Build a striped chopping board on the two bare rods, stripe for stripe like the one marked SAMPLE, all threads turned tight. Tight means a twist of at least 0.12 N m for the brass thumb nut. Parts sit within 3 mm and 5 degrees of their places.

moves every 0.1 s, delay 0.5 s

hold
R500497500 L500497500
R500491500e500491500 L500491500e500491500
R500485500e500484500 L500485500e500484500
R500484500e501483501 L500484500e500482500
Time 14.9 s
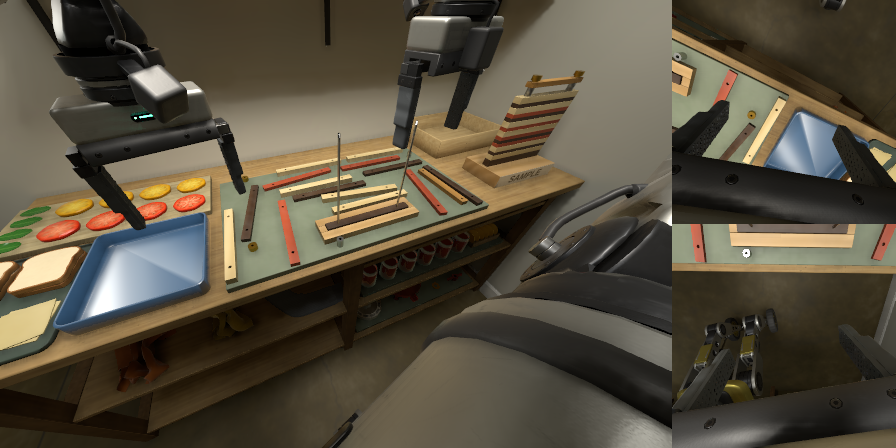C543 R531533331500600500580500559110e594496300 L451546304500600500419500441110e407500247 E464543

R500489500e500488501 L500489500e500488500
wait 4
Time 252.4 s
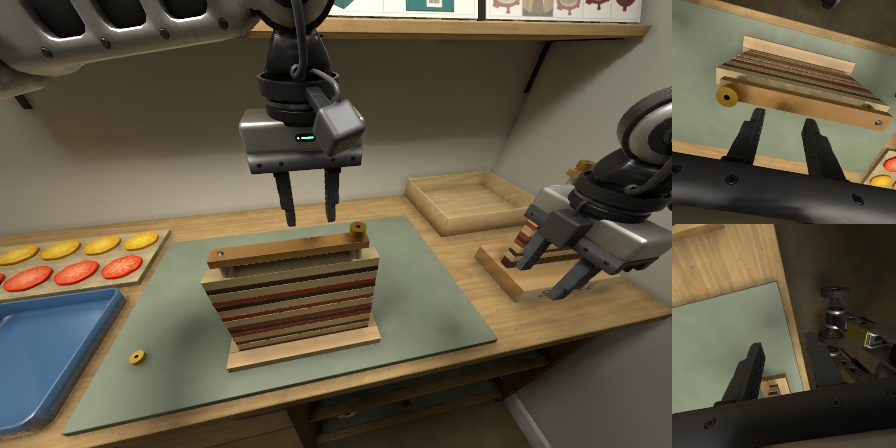C538 R573568300500600500519500402043e624524250 L488545307499600507402501478040e419501291 E500538

L481501497501482501500e486495490
L481500497502482501500
L481500497502482501500
L481501497501482501500
L480502497501482502500
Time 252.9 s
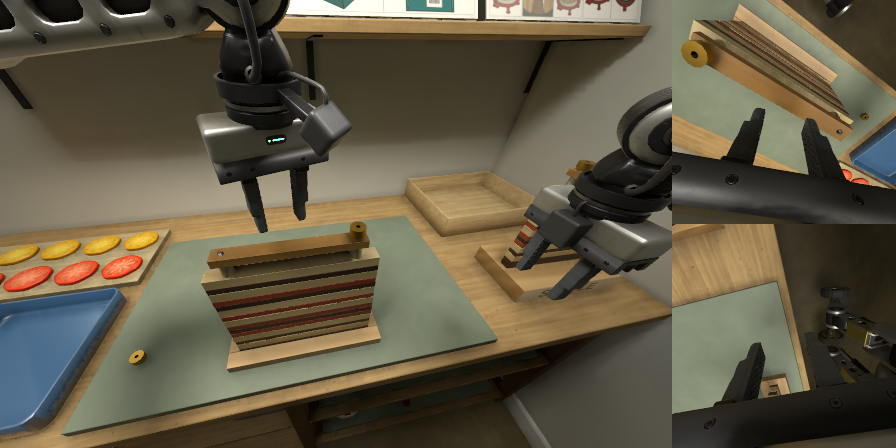C538 R573568300500600500518500402043e624524250 L477545305494599509418500443040e410499286 E500538

L479503497501482502500
L479503496501482502500
L478505496500482502500
L477506496500482502500
L477508496501483501500e485502487
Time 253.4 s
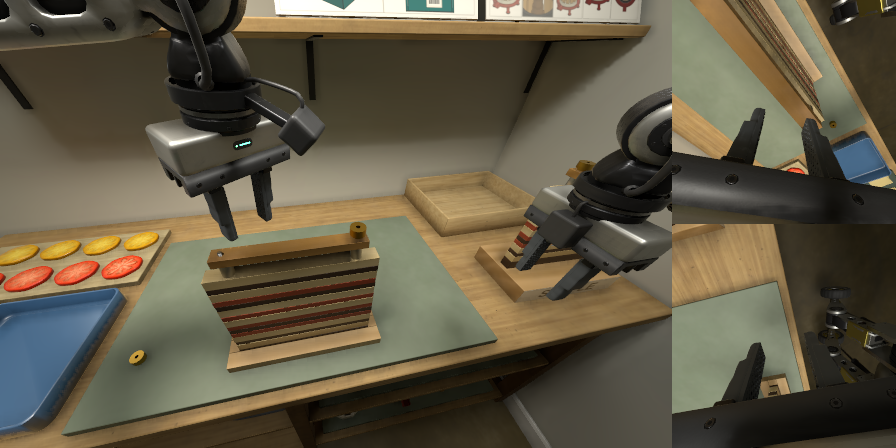C538 R573568300500600500519500402043e624524250 L468545304489599509439500421040e404498282 E500538

L477510497501482501500
L477512497500482502500
L476514497500482502500
L476517497500482502500
L476519497500482502500
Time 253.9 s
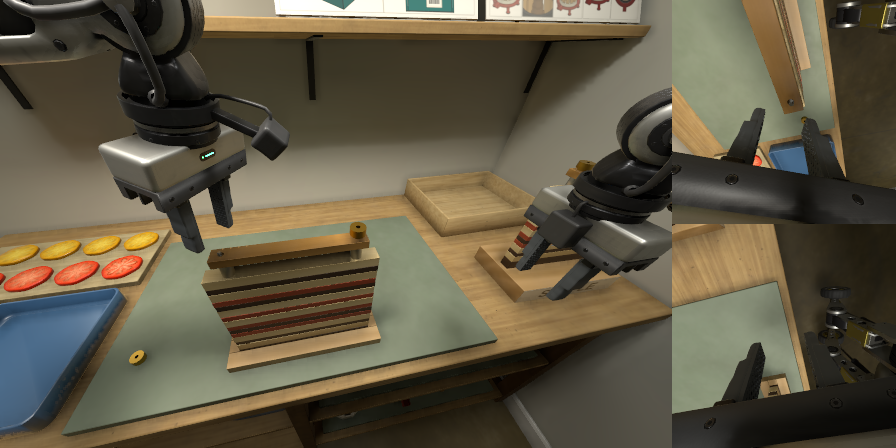C538 R573568300500600500518500402043e624524250 L455548302483598505470500405040e397500277 E500538

L476521498500482502500
L476523498499482502500
L476525498499482502500
L476526498500482502500
L475528498500483502500e488513488
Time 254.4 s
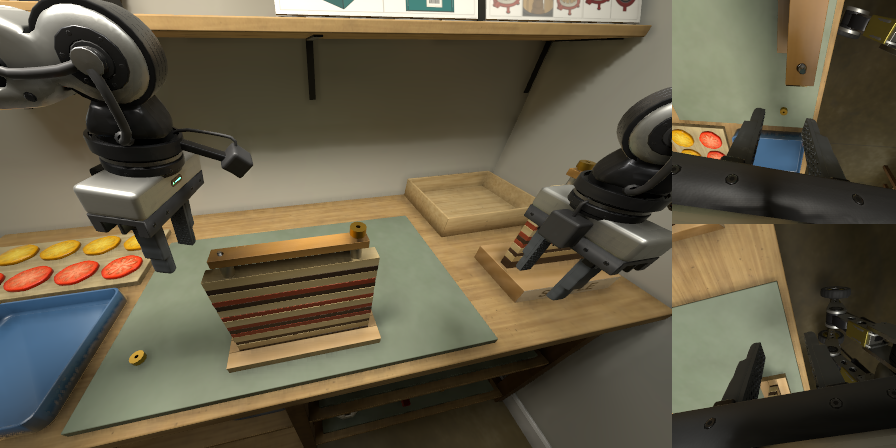C538 R573568300500600500518500402043e624524250 L442556300480598499504500400040e389504271 E500538

L474530499499483502500
L474531499499482502500
L474532499499482502500
L473534499499482502500
L473536499499482501500
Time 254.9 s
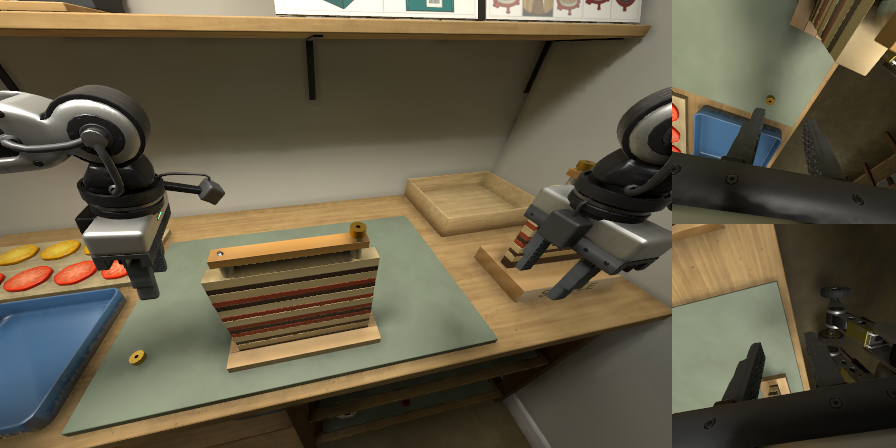C538 R573568300500600500519500402043e624524250 L429569299478597491538500408040e381512265 E500538

L473537499499483501500
L474535499499484501500
L479527499500488501500
L486518499500492501500
L494509500
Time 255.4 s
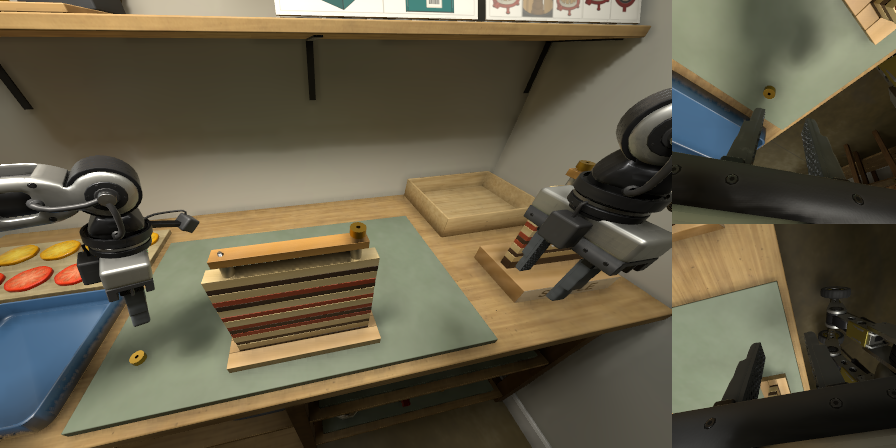C538 R573568300500600500519500402043e624524250 L413590298480596480570499428040e374523258 E500538

hold
hold
L500499500
hold
hold
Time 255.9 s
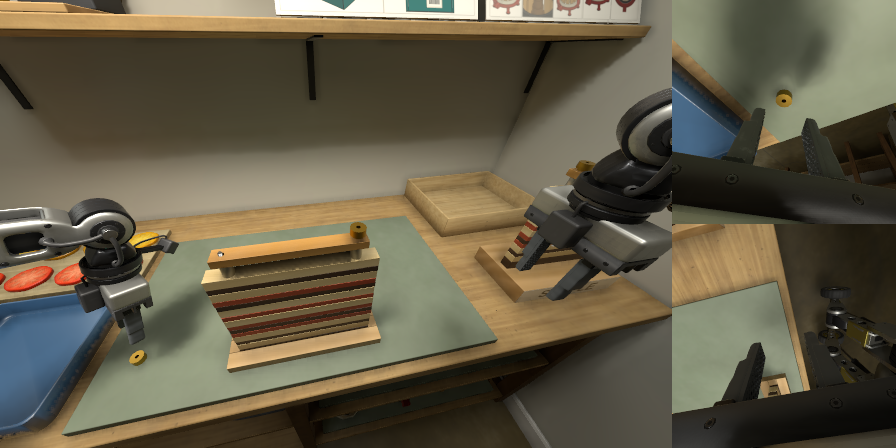C538 R573568300500600500518500402043e624524250 L403602297483595475582500443040e373528255 E500538

L499503495500500500497
L496506490
L493511489
L493515490
L495520494
L498524498
L500524500
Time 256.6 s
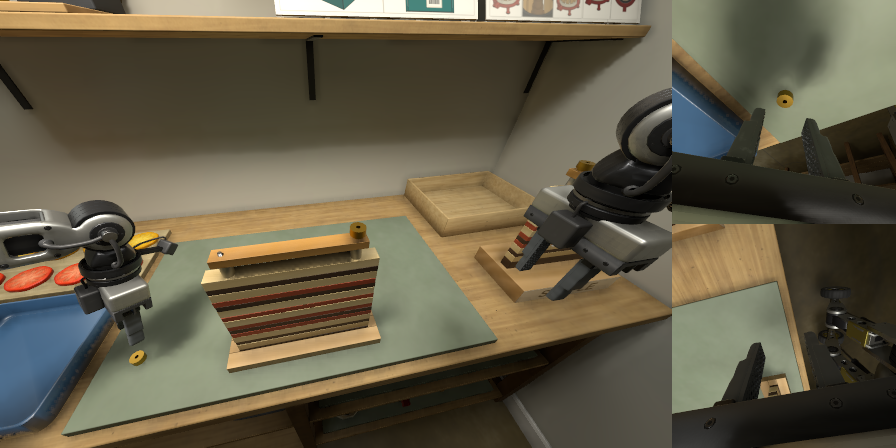C538 R573568300500600500518500402043e624524250 L403603296483595476582500443039e372528254 E500538

L500521500
L500515500e501507504
Re500497499 L500510500e499508502
L500505500
L500502500
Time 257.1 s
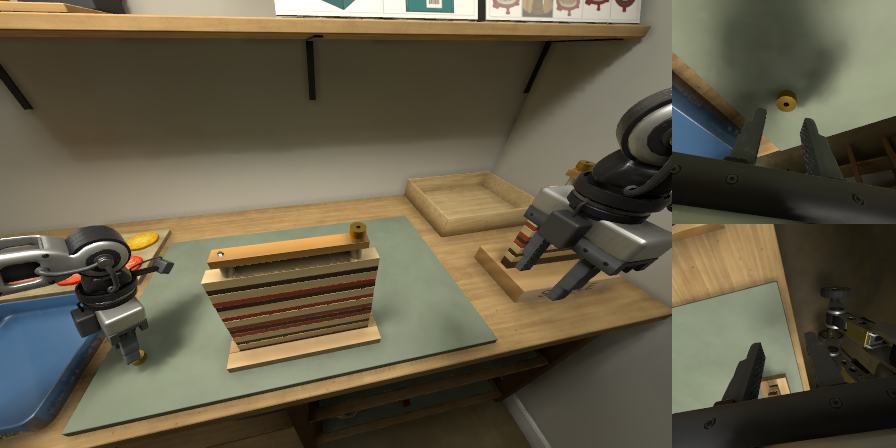C538 R573568300500600500519500402043e624524250 L400612292483595475582500443037e371531252 E500538

hold
L500500500500500500463
hold
hold
hold
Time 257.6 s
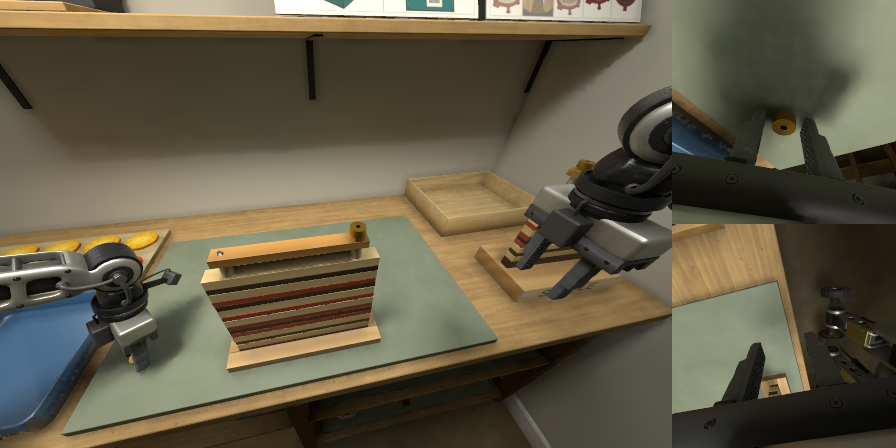C538 R573568301500600500518501402043e624523250 L400620292483595475582500443037e372534254 E500538

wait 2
R497499500500503500497 L500491500
R493498501500507500500 L500482500500499500500
R489496501500512500500 L500479500500498500500
R486495502500516500500 L501479500500497500500
R484494502500518500500 L504477500500492500500
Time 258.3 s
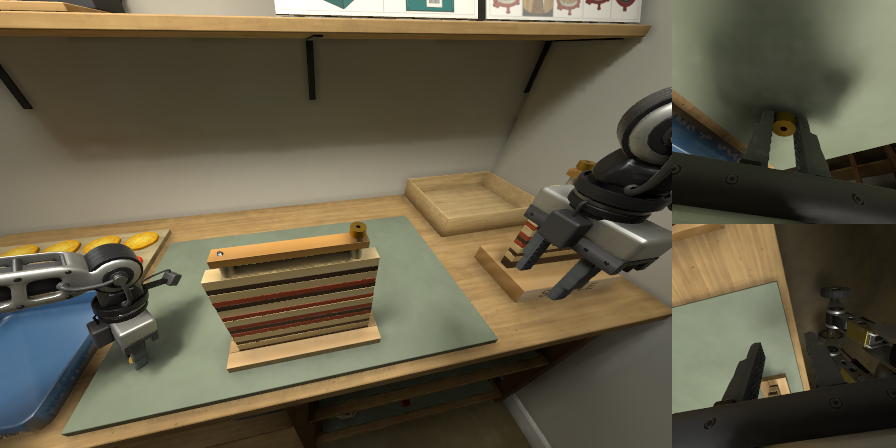C538 R573568300500600500519500402043e624523250 L400620292483595475582500443022e372534254 E500538

R485494502500518500500 L508473501500487500500
R486495501500518500500 L515467502499484500500
R487495501500519500500 L522462501499482500500
R487495502500519501500 L527458501500481500500
R487495502500519501500 L530456500500481500500
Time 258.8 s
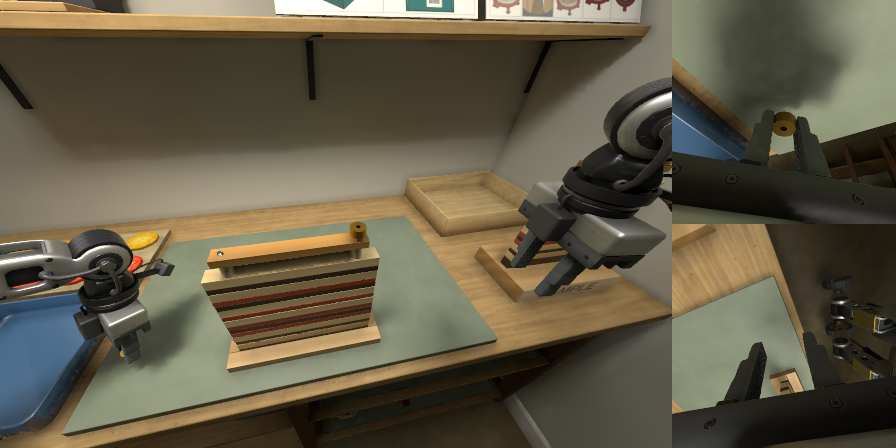C538 R568567301500600500501500400040e622521254 L401611292484596475584500446022e371532251 E500538

R488496501500519500500 L529457499499482500500e504485509
R488496501500519500500 L528458498499482500500
R488495502500519500500 L527460498500481500500
R488495502500519500500 L527462498500481500500
R487495501500519500500e492488507 L528465500500482500500
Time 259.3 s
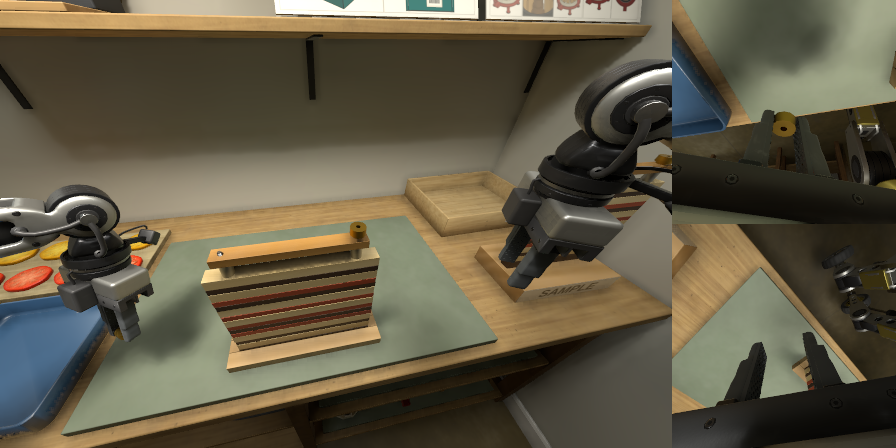C538 R560564302500600500467500406040e619518260 L410592293492596472596500474022e371529251 E500538

R487495501500519500500 L530467502500482500500
R487495502500519500500 L533469504500481499500
R487495502500519500500 L535471505500481499500e514479515
R487495502500519500500 L535473507499481500500
R487495502500519500500 L535476508500481500500
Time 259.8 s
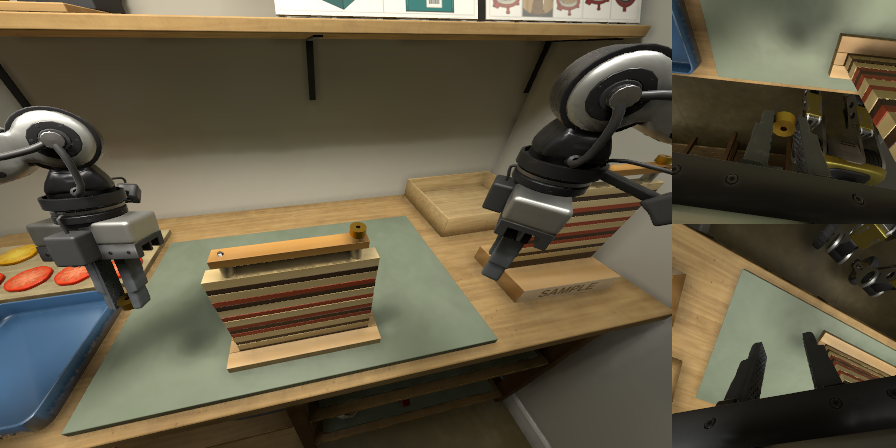C538 R554561303500600500435500424040e615514265 L426570292502596471600500508022e374522256 E500538

R487495502500519501500 L533480508500481499500
R487494502500519501500 L530484507500482499500
R487494502500519500500 L525491506500483500500
R486495502500519500500 L518497506500485500500
R486495502500519500500 L510503504500490499500
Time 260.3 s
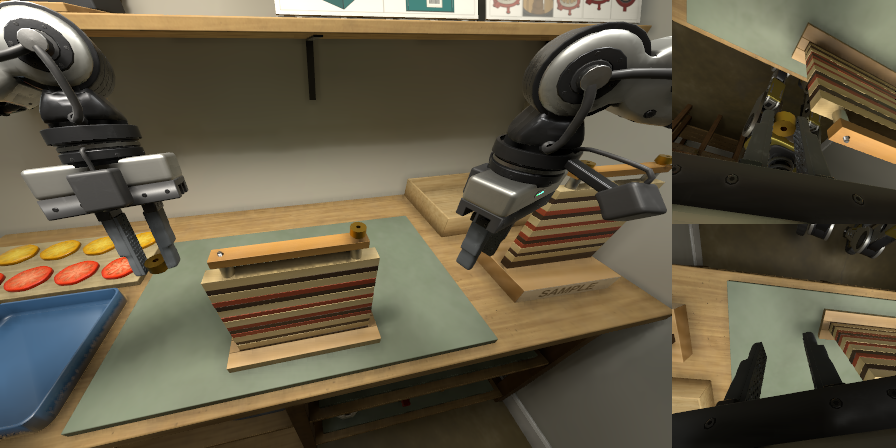C538 R546558303500600500412500452040e610508270 L444553294512596473591501542022e381511265 E500538

R486494502500519500500 L503507501500494500500
R487494502500519500500e488488504 L500506500
R487495502500519500500
R488495501500518500500
R488495501500518500500
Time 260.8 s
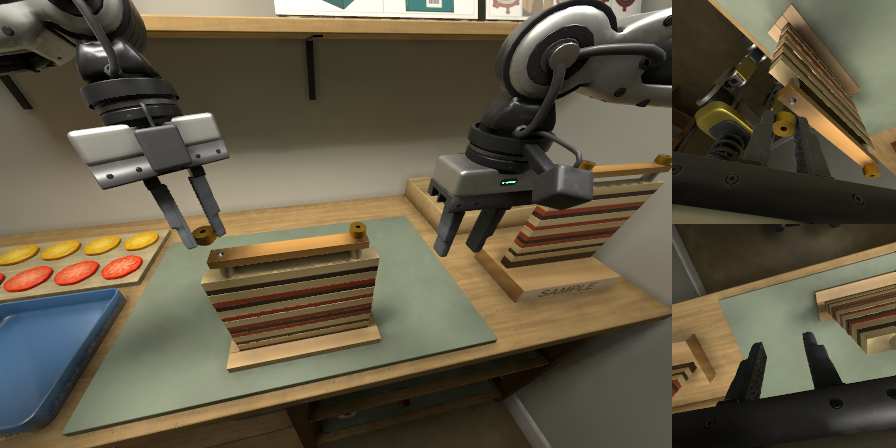C538 R539555305500600500401500487040e604504274 L458546298520596478572500569022e388505271 E500538

R488494502500519500500
R488494502500519500500
R489495502500519500500
R489496501500519500500
R489495501500519500500
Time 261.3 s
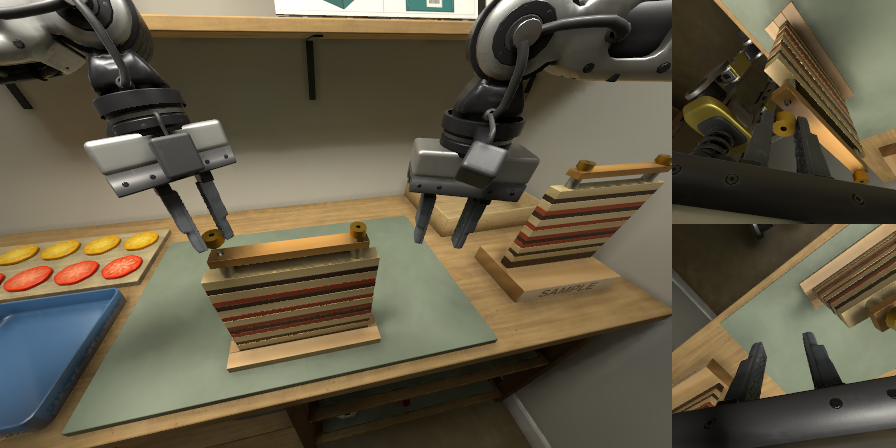C538 R532552305500600500403500523040e598498276 L459548299521596480568500573022e388505271 E500538

R489495501500519500500
R490495501500519500500
R490495502500519500500e489489498
R490495502500518500500
R489495501501518500500
